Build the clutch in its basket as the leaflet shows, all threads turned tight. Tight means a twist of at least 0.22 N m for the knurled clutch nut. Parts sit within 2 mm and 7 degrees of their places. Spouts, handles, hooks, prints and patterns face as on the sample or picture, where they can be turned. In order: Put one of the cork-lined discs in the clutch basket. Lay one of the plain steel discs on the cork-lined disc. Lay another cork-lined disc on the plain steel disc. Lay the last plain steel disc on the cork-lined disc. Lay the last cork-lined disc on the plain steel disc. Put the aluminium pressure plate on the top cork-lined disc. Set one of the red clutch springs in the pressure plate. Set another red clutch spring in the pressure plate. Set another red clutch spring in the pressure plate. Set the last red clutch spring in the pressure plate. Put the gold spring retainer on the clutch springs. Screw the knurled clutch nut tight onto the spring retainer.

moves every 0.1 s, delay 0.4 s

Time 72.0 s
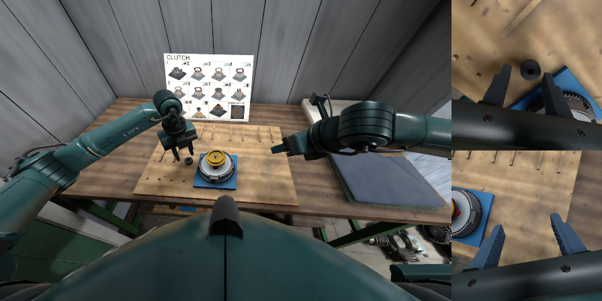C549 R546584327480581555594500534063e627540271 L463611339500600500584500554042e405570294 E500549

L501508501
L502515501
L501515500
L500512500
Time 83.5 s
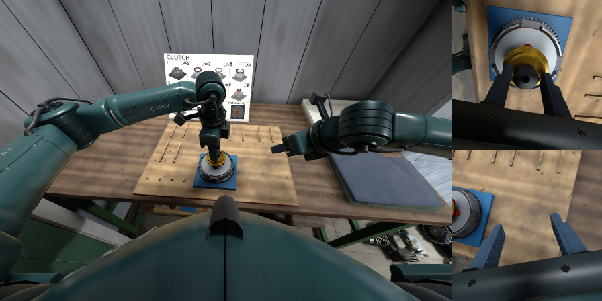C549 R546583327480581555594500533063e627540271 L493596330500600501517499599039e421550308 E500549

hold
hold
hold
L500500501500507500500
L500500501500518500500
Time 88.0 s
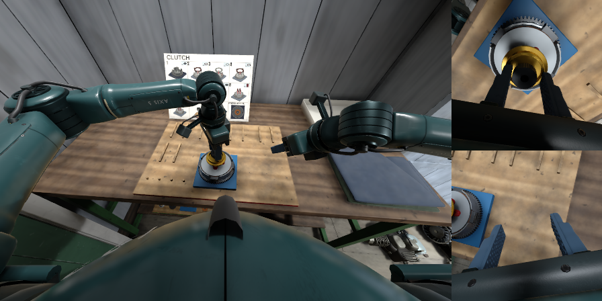C549 R546583327480581555594500533063e627540271 L493596330500600500457500590039e421543309 E500549

L500499500500452500500
L500500500500448500500
L500500500500447500500
L500500500500447500500
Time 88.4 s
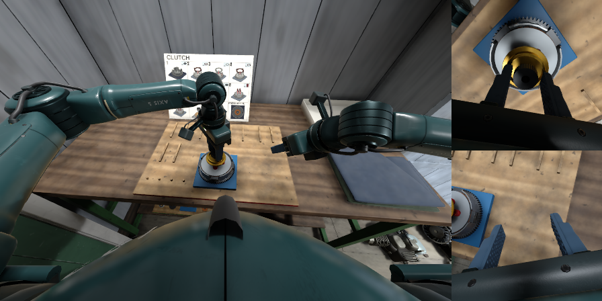C549 R546583327480581555594500533063e627540271 L493596330500600500447500585039e421543309 E500549

L500500500500446500500
L500500500500446500500e500500500
L500500500500447500500
L500500500500447500500
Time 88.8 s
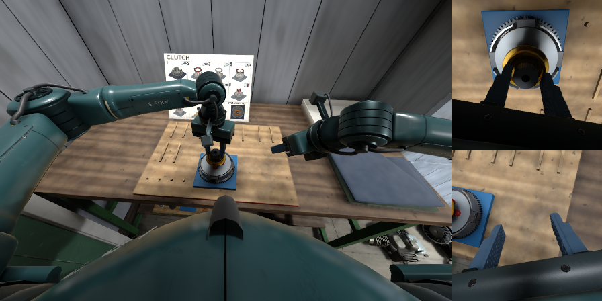C549 R546583327480581555594500533063e627540271 L493596330500600500402500521039e421544309 E500549

L500500500500447500500
L500500500500447500500
L500500500500447500500
L500500500500447500500
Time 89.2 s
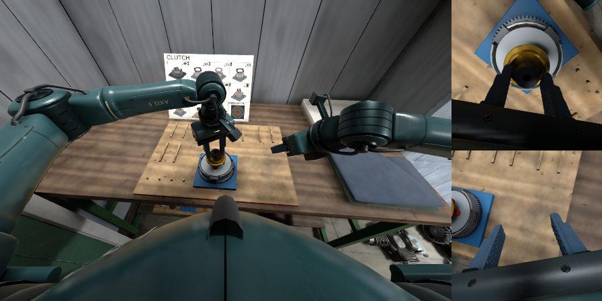C549 R546583327480581555594500533063e627540271 L493596330500600500416500445039e421544309 E500549

L500500500500447500500
L500500500500446500500
L500500500500447500500
L500500500500447500500
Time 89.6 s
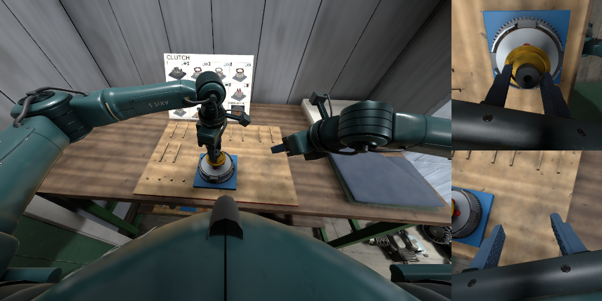C549 R546583327480581555594500533063e627540271 L493596330500600500480500402039e421545309 E500549

L500500500500447500500
L500500500500447500500
L500500500500446500500
L500500500500446500500
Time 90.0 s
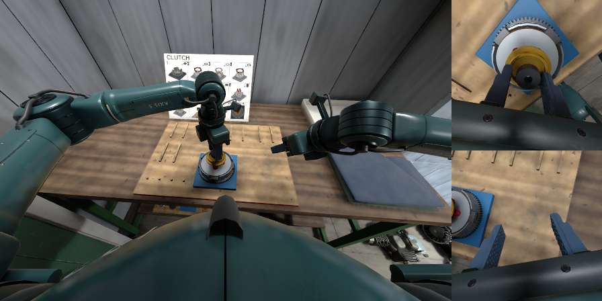C549 R546583327480581555594500533063e627540271 L493596330500600500546500411039e421547308 E500549

L500500500500447500500
L500500500500447500500e500500500
L500500500500447500500
L500500500499447500500
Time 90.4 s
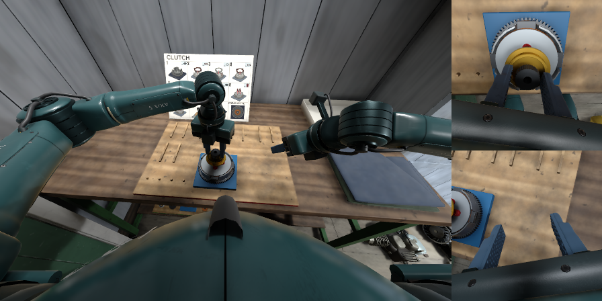C549 R546583327480581555594500533063e627540271 L493596330501600500598499479039e421548308 E500549

L500500500499447500500
L500500500500447500500
L500500500500450500500
L500500500500469500500
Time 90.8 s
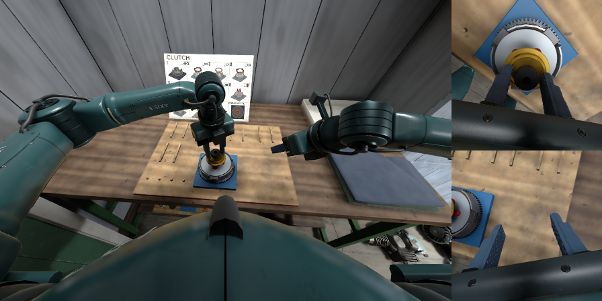C549 R546583327480581555594500533063e627540271 L492596330500600501584499555039e421549308 E500549

L500500500500488500500
hold
hold
L500500500500501500479
